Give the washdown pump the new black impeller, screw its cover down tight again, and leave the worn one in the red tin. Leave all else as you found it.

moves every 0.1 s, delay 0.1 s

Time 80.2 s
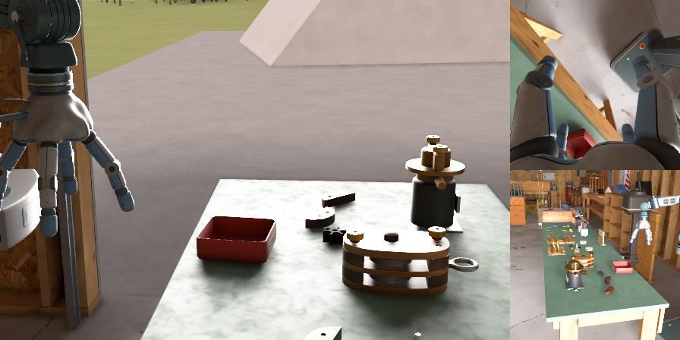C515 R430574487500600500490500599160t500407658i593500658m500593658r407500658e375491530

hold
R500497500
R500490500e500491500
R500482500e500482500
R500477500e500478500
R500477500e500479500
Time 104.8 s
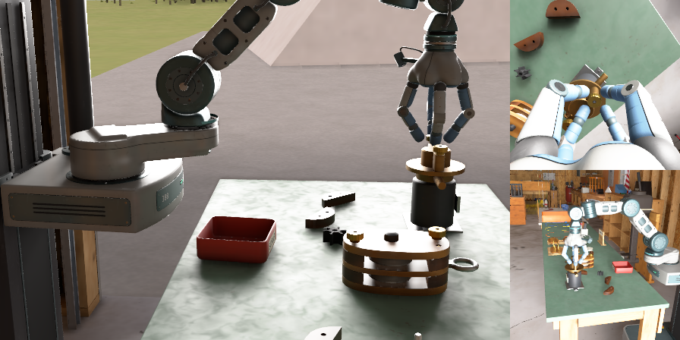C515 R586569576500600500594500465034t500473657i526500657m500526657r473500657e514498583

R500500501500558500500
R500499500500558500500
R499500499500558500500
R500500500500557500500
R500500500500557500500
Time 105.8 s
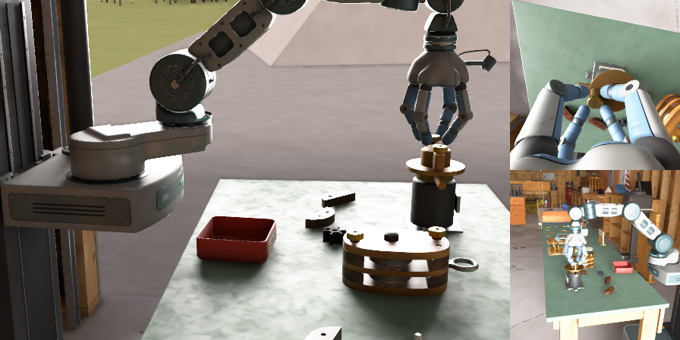C515 R586569576500600500420500440034t500473657i526500657m500527657r473500657e515501586

R500500500500539500500
R500500500499524500500
R500500500499517500500
R500500500500516500500e501508504
R500500500500516500500e503526510
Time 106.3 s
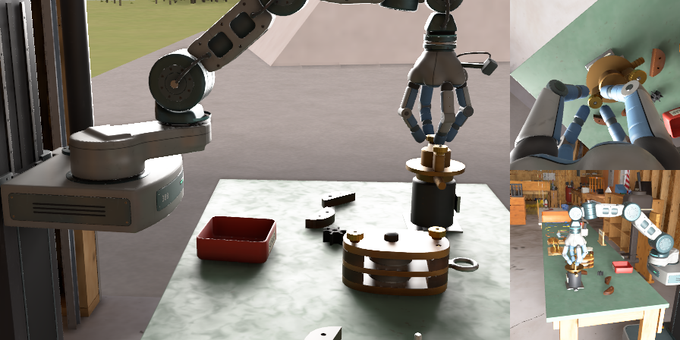C515 R586569576500600500400500494034t500473657i526500657m500527657r473500657e515503587

R500500500500516500500e504537513
R499500501500518500500
R500501501500533500500
R500501499500544500500
R500501500500532500500
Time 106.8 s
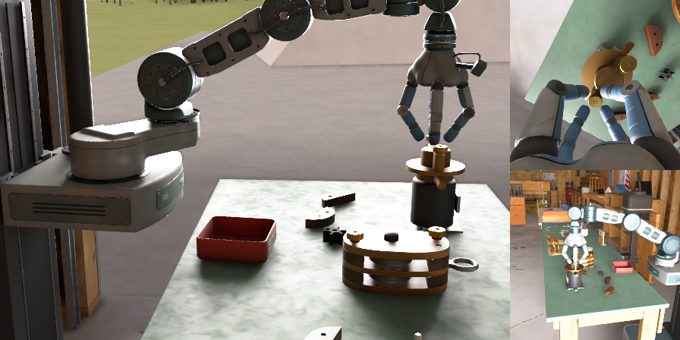C515 R586568576500600501408500539034t500473657i526500657m500527657r473500657e518514592

hold
R499500499499502501500
hold
hold
Rt500505500i495500500m500495500r505500500
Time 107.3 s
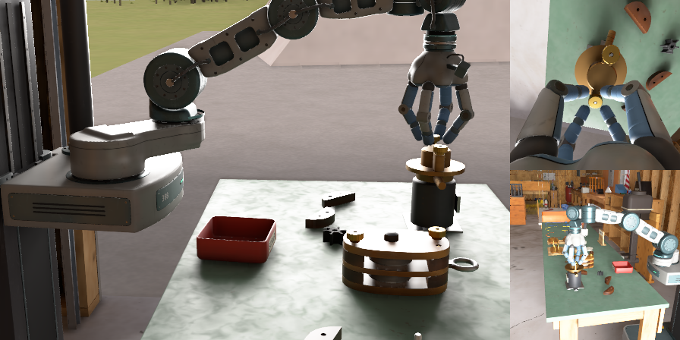C515 R586569576500600500418500557034t500473657i526500657m500527657r473500657e519512593

Rt500510500m500490500
Ri495500500m500496500r505500500
Rt500504500i495500500r505500500
Rt500499500i495500500m500501500r505500500
Rt500506497i492500496m500490496r508500496
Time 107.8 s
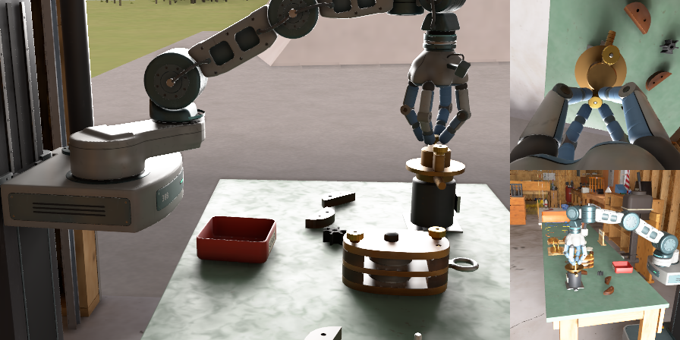C515 R586569576500600500417500556024t500480658i521500658m500523658r479500658e519512593

Rt500519490i474500484m500471484r526500485
Rt500529482i460500470m500459471r539500471
R500500500500496500500t500528482i460500470m500458469r540500470
R500499500500476500500i462500471m500459470r539500471e502500500
R500499500500455500500i462500471
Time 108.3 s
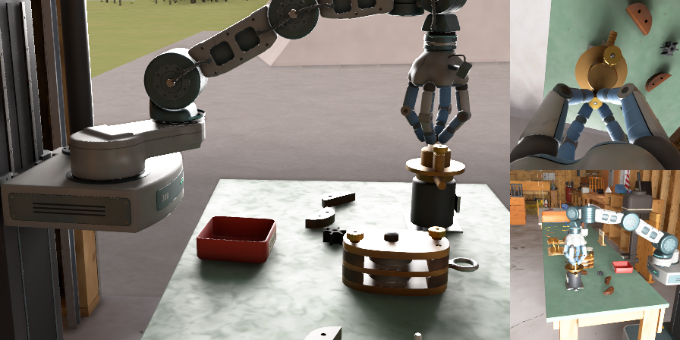C515 R586569576500600500410500544018t500483656i518500656m500520657r481500656e520513593

R500499500500444500500i461500471r539500471
R500499500500442499500i461500470m500459469r539500470
R500499500500442499500
R500499499500442500500
R500499499500442500500
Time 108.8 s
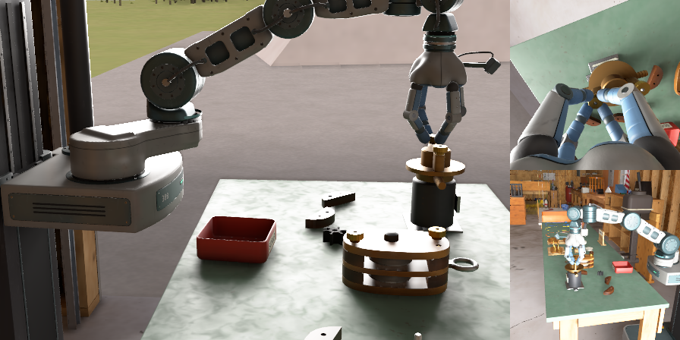C515 R586569576500600499418499443018t500483656i518500656m500520657r481500656e517511592

R500499499501442500500e499504497
R500499499501442500500
R500499499500442500500
R500499499500442500500
R501499499500442500500
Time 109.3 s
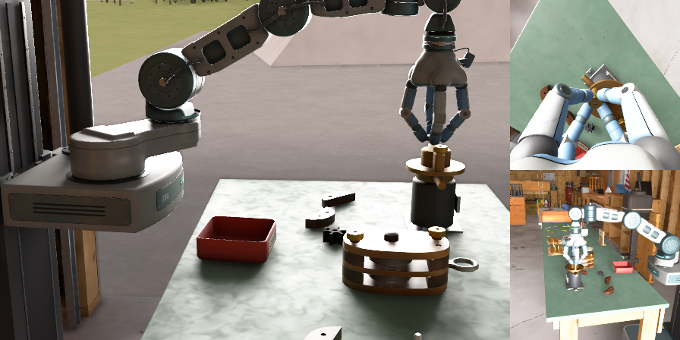C515 R586569577500600500511500401017t500483656i518500656m500520657r481500656e515512589

R501499499500442499500
R501499499500442499500e498496499
R501499499500443500500
R501499499500443500500
R502499499500442500500
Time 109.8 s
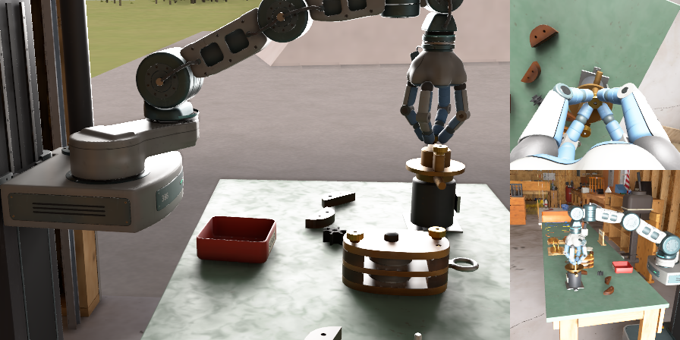C515 R585569576500600499592500462017t500483656i518500656m500519657r481500656e516514587

R502499499501442500500e501495497
R502499499501442500500e498494506
R502499500500442500500
R502499500500442500500e504522512
R502499500500442500500e504520511
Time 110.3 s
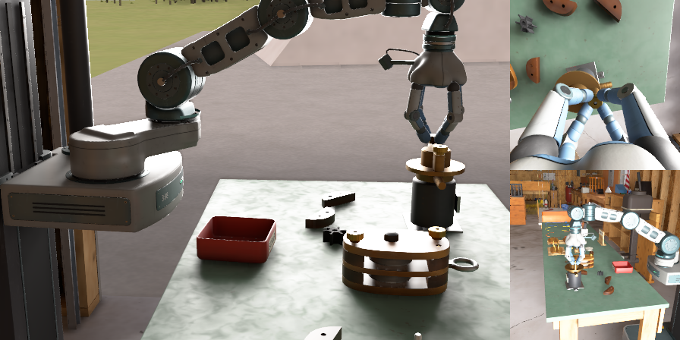C515 R586569576499600500579501561017t500483656i518500656m500519657r482500656e516514588

R501499501500438499500e501514506
R501499501500439499500e502506501
R501499501500442500500e502501499
R501499501500442500500e500499500
R501499501500442500500
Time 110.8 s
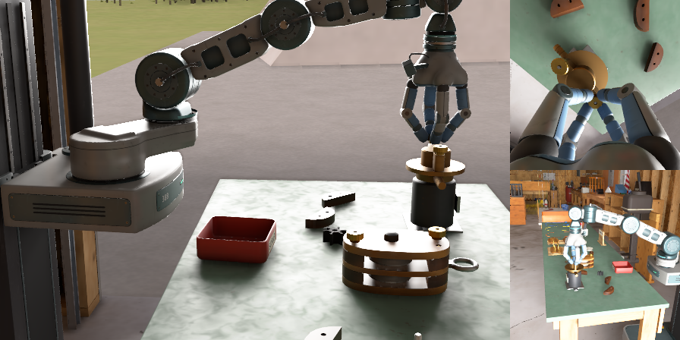C515 R586569576500600500481500598017t500483656i518500656m500519657r482500656e516517590

R501499501500442500500
R500499501500441500500
R500499501500442499500
R500499501501442499500
R500499501501446500500e508494480
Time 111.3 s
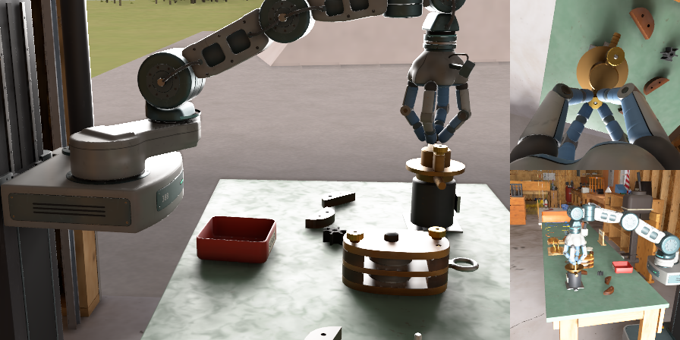C515 R586569576500600500404500529017t500483656i518500656m500519657r482500656e516513585

R500499501501466500500
hold
hold
R500500500500500500500
hold
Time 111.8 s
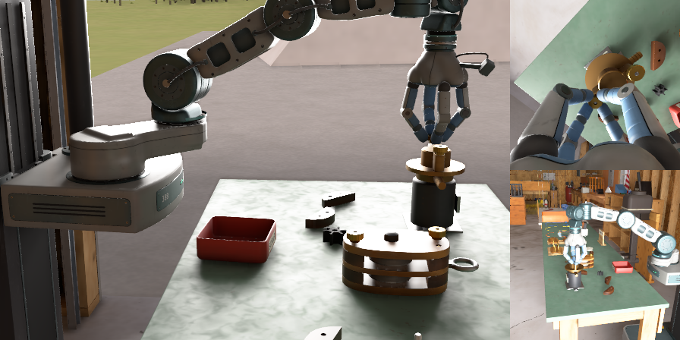C515 R586569576500600500400500498017t500483656i518500656m500519657r482500656e518512581

hold
R500499500500502500500t500520488i469500479m500467478r531500479
R500499500500504500500t500507496i488500494m500488494r512500494
R500499500500508500500t500499500i501500500m500501500r499500500
R500500500500515499500t500497500i503500500m500503500r497500500
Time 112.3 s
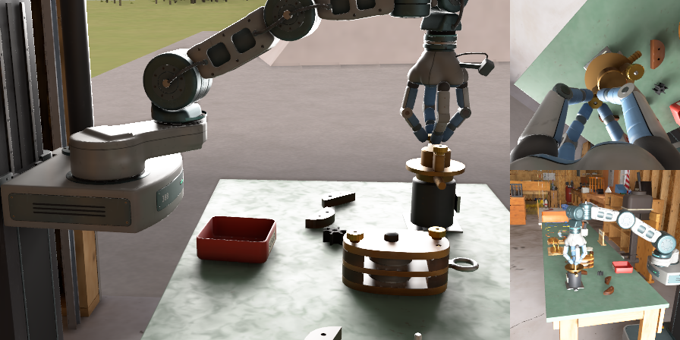C515 R586569576500600500400500504020t500481656i520500657m500521657r480500657e518512582

R500500500500531499500t500496500i505500500m500505500r495500500
R500500500500547500500t500493500i506500500m500505500r494500500
R500500500500555501500t500493501i506500500m500505500
R500500500500557500500t500496501i503500500m500502500
R499499500500557500500
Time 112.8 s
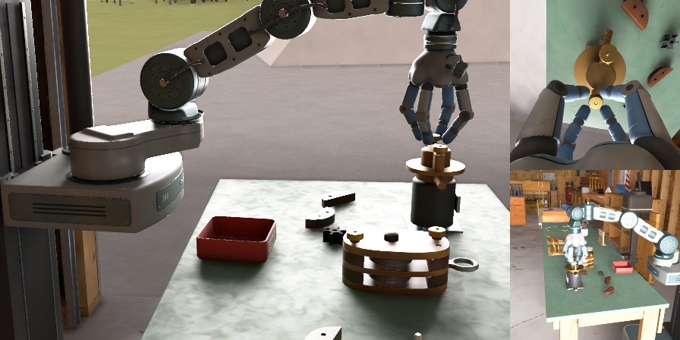C515 R586569576500600500436500576035t500473657i527500657m500527657r473500657e516512586

R499499500499556500500
R501499499499556500500e501506505
R501500501500556500500
R500499499500557500500
R500500500500557500500
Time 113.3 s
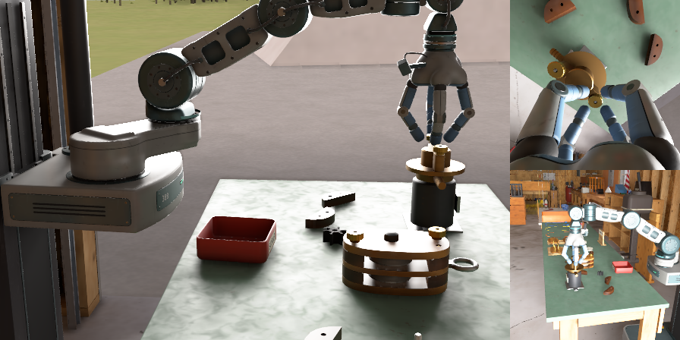C515 R586569576500600500535500594035t500473657i527500657m500527657r473500657e515511589

R500499501500556500500
R500501500500556500500
R500501500500556500500e499496500
R500500500500556500500e496496495
R499499499500557500500
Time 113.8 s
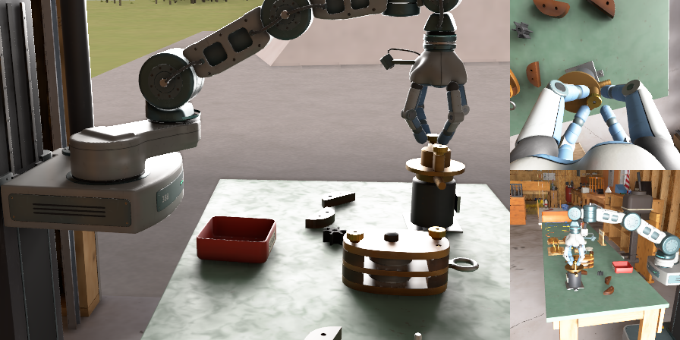C515 R586569576500600500599500517035t500473657i527500657m500527657r473500657e516512591

R500499499500557500500
R501500501500557500500e501505501
R500500500500556500500
R499499498500556500500e499510496
R500500500500557500500e500524495
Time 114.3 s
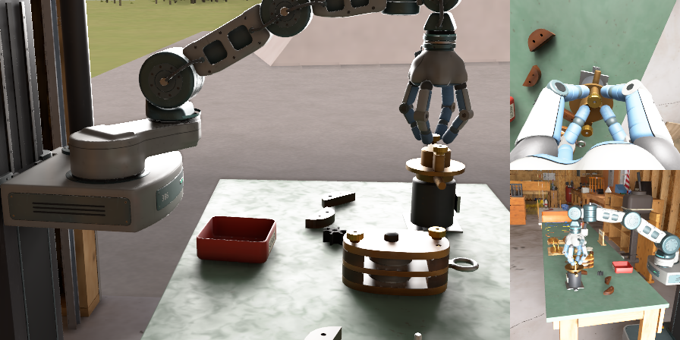C515 R586568576500600500564500423035t500473657i527500657m500527657r473500657e516513590

R499500499500557500500
R500500500500557500500e501506501
R500501500500557500500e502501500
R500501499500557500500
R500500500500557500500e499501501
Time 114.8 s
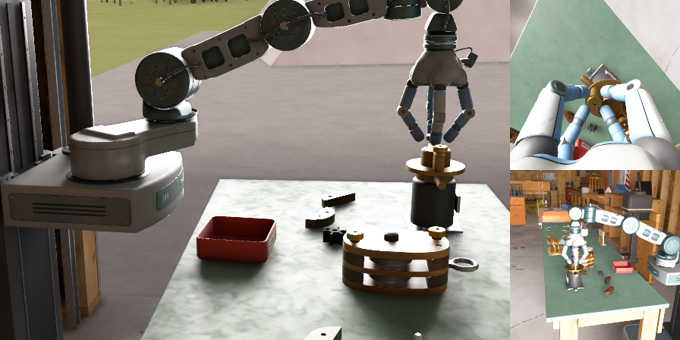C515 R586569576500600500464500407035t500473657i527500657m500527657r473500657e516517590

R500499501500556500500
R500500500500556500500
R500500499500557500500
R500499500500557500500
R500500500499556500500e508492509
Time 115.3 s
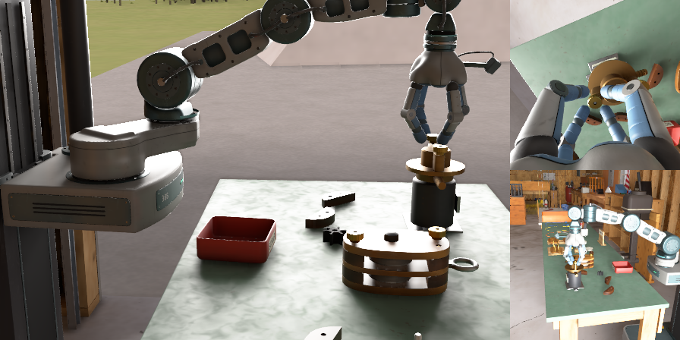C515 R586568576500600501401500485035t500473657i527500657m500527657r473500657e517514591

R500500500499556500500
R499501499499553500500e515496503
R499500499499533500500
R499500500500512501500
R499500501
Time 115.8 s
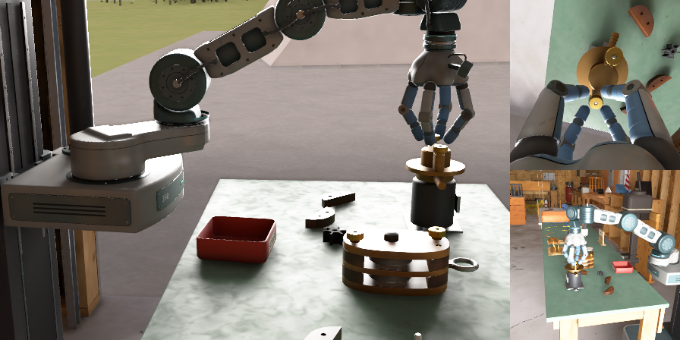C515 R586569576500600500416500554035t500473657i527500657m500527657r473500657e522513593

hold
Rt500506500i495500500m500495500r505500500
Rt500503499i496500499m500496499r504500499
Rt500514493i479500490m500478489r521500490
Rt500504501i497500501m500496501r503500501
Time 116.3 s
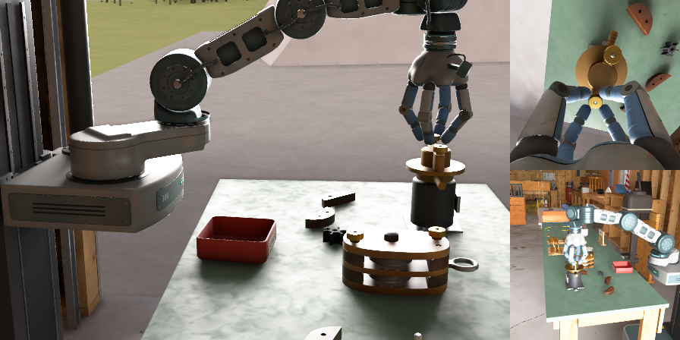C515 R586569576500600500416500554022t500479655i521500655m500521655r480500655e522512592

Rt500501502i505500502m500504502r497500502
Rt500506497i486500493m500486493r513500494
Rt500521486i466500477m500465476r533500477
Rt500529477i455500462m500454461r544500462
R500499500500496500500t500528480i457500464m500456463r542500464
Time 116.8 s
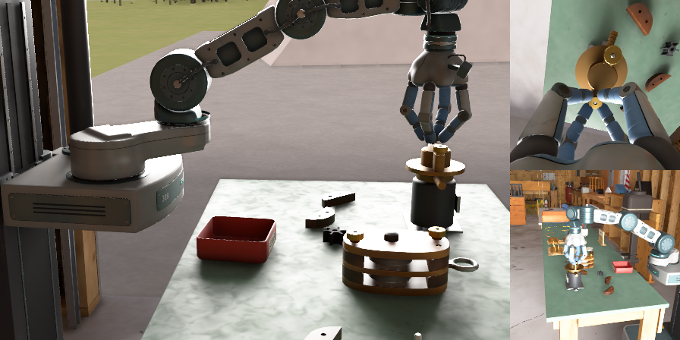C515 R586569576500600500416500554017t500483654i518500655m500519655r482500655e522513592

R500499500500475500500t500527481
R500498500500454499500r541500465
R500498500500443499500t500526482
R500498500500442499500
R500498499500442500500
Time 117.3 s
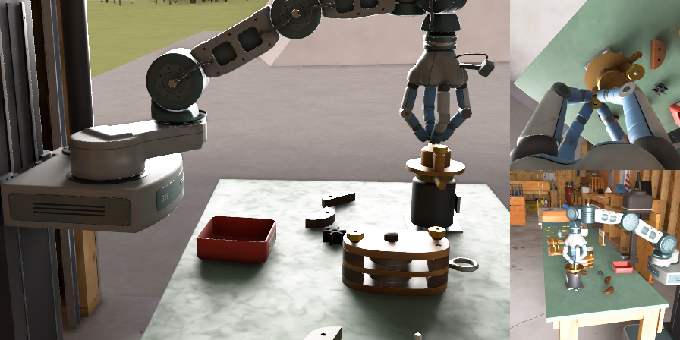C515 R586569576500600500402500479017t500483654i518500655m500519655r482500655e519512593

R500498499500441500500
R500499499501441499500
R500498499501442499500
R500499499500442500500
R500499499500442500500e496501496
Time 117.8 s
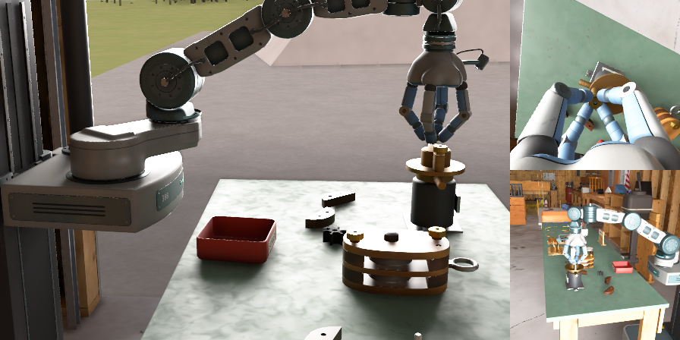C515 R586569576500600499473499404017t500483654i518500655m500519655r482500655e516510591

R501498499501442500500e500511496
R501499499501442500500e502516497
R501499499500442500500
R501499499500442500500
R501499499500442500500
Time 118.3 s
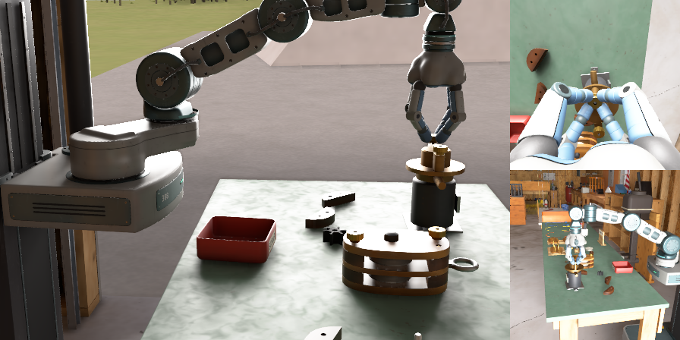C515 R586569576500600500573500431017t500482654i518500655m500518655r482500655e516514589

R501499499500442500500
R501499500501442500500
R501499500501442500500
R501499500501442500500
R501499501500442500500
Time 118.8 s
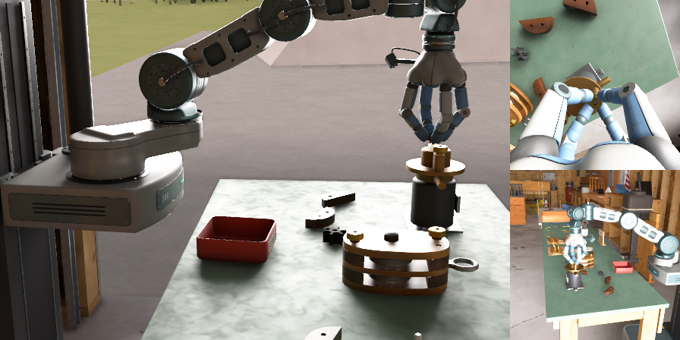C515 R586569576500600500595500532017t500482654i518500655m500518655r482500655e517513583

R501499501500442500500
R501499501500441500500
R501499501500441501500
R501499501500442501500
R501499501500442500500t500525483i458499464
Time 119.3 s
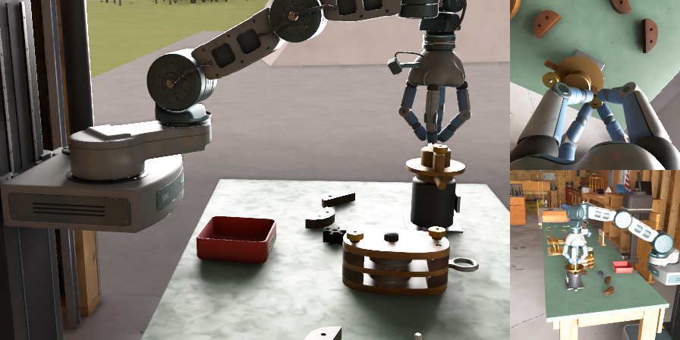C515 R586569576500600500516500599017t500482654i518500655m500518655r482500655e522513576

R500499501500442500500
R500498501500442500500e504498495
R500498501500441500500e501497498
R500498501500442500500e499499501
R500497501500442500500e499497501
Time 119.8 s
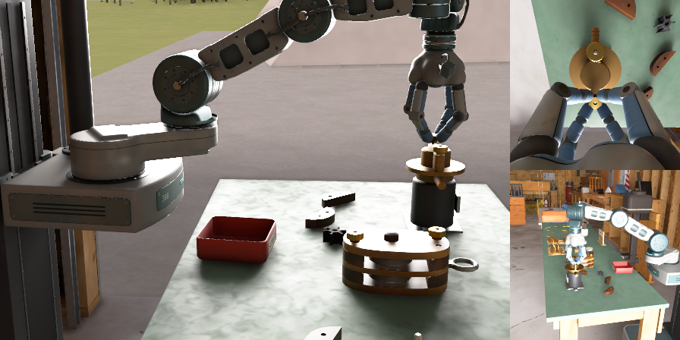C515 R586569576500600500421500561017t500482654i518500655m500518655r482500655e524512573

R500497501500442500500e500498500
R500496500500445500500e500497499
R500498500500465500500i458499463r541499464e499500501
R500500499500487500500
R500500499
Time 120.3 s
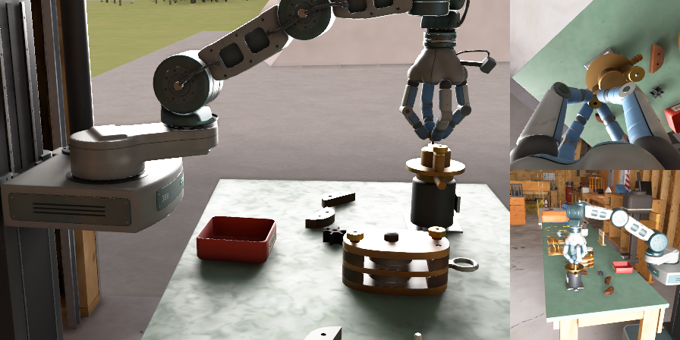C515 R586568576500600500400500491017t500483654i518500655m500518655r482500654e524511573

hold
R500498500t500523486i460499467m499459466r539499468
R500489501t500518490i465499474m499465473r534499475
R500481503500503500500t500513494i472498481m499471481r527498482
R499480514500516499500t500507497i479498487m499479487r520498488
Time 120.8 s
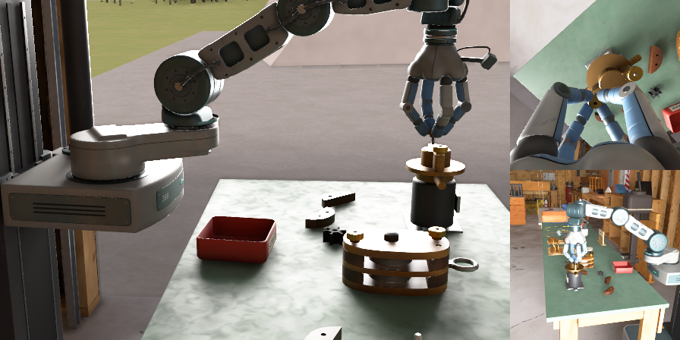C515 R586564577500600500400500493017t500482655i518500655m500519655r482500655e523507573

R497485528500531500500t500504498i483498490m499483490r515498491
R497492539500543500500t500503499i486498492m499486492r513498493
R497498541500550500500t500502500i488498494m499488494r511498495
R497501541500552500500i489498494m499490494r510498495
R497504540499553500500t500502499i490498495m499491495r509498496
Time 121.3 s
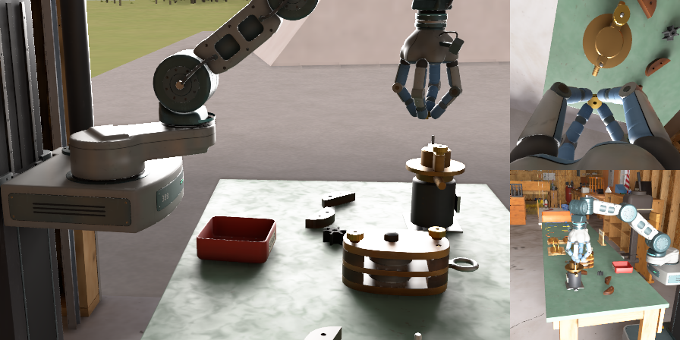C515 R584560596500600500424499565020t500480656i519500655m500519655r481500655e518503587

R497511537499553500500i491498496m499491496r508498496
R497519533500553500500i491498496m499492496r508498496
R498528525500552499500i492498496m499492496r508498496
R499535517499552499500i492497496m499493497r507497497
R499539509499553500500t500501500i492497496m499493497r507497497
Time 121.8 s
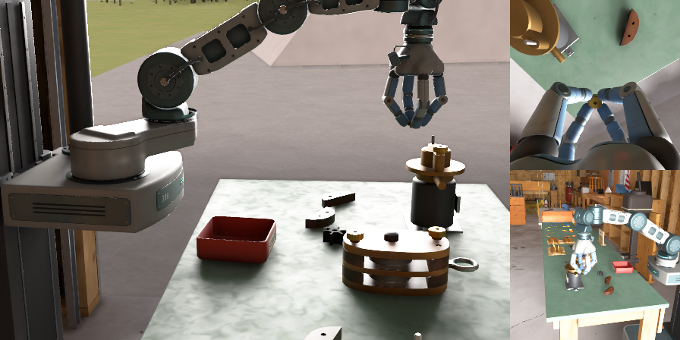C515 R583572611500600500512500599020t500480656i519500655m500520655r481500655e513515604

R500540503500553500500i492497496m499493497r507497497
R500540500500553500500t500501499i492497496m499493497r507497496
R500540500500552500500t500502499i492497496m499493497r507497496
R500540501499552500500i492497496m499494497r507497496
R501539499499549500500i492497496m499494497r507497497
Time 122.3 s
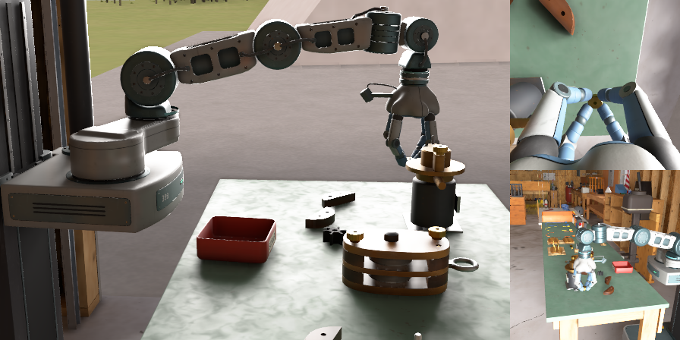C515 R583594612499600500589500545020t500480656i519500655m500520655r481500655e511531609

R500533499499535499500i492497496m499494497r507497497
R500525500500519499500i492497496m499494497r507497497
R499516501500508500500i493497496m499494497r507497497
R500511500500502500500i493497496m499494497r507497497
R500505500i493497496m499494497r507497496
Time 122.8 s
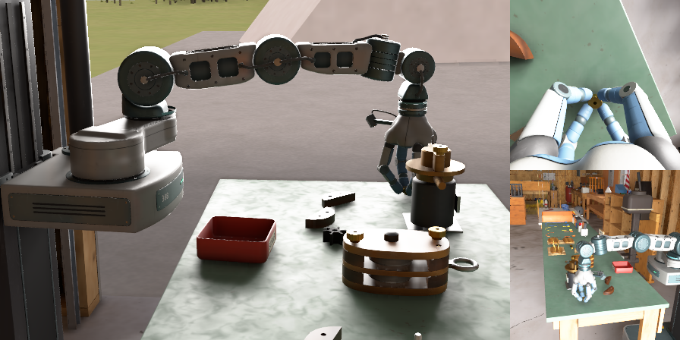C515 R583607612500600500599500511021t500480656i520500655m500520655r481500655e511537610

Ri493497497m499494498r507497497
Ri493497497m499494498r507497497
Ri493497497m499494498r507497497
Ri494498498m499496498r505498498
Rt500501500i498499499m500499499r502499499
Rt500499500i501500500m500501500r499500500
Rt500496500i503500500m500503500r497500500
Rt500495500i504500500m500504500r496500500
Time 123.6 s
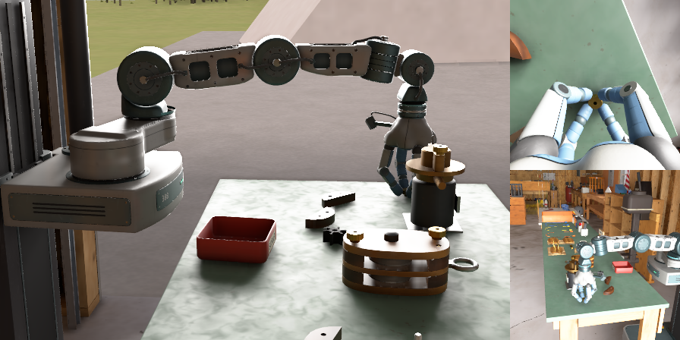C515 R583607612500600500599500511023t500479656i521500655m500522656r479500655e511537610

hold
Rt500497500m500503500
Rt500497500
Rt500498500
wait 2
R501499500t500499501i502500501m500501501r498500501
R501496500500501500500t500498501i503500501m500502501r496500501
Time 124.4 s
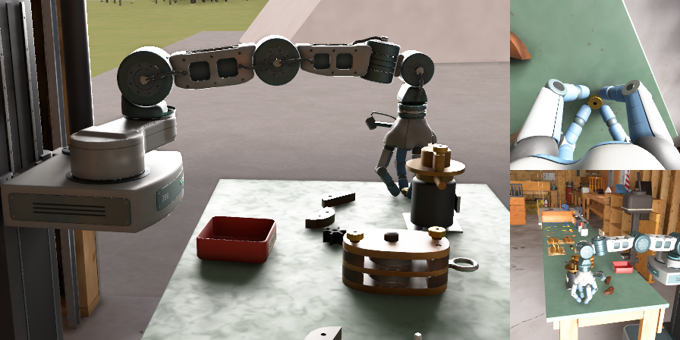C515 R583607612500600500599500511033t500473656i524500655m500526656r476500655e511537610

R500483499500507500500t500498501i504500502m500503501r496500502
R500467499500515500500m500503501r496500502
R500454500500532500500t500499501i503500501e500474499
R500447500500547500500e501461498
R500444499500554500500
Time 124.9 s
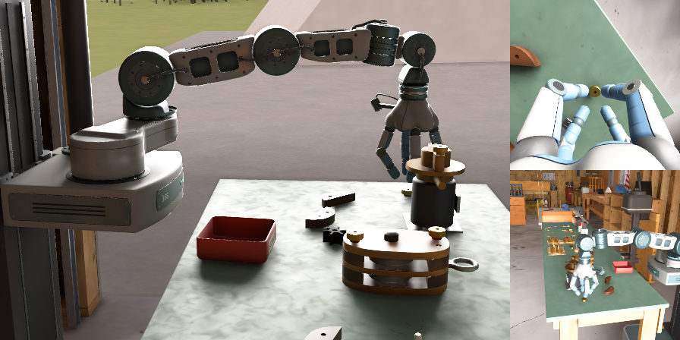C515 R583592612500600500597500477039t500471657i529500657m500529657r471500657e511525610

R500444496500556500500
R501448489500557500500
R501453478500556500500
R500466462501556500500
R501480451501556500500
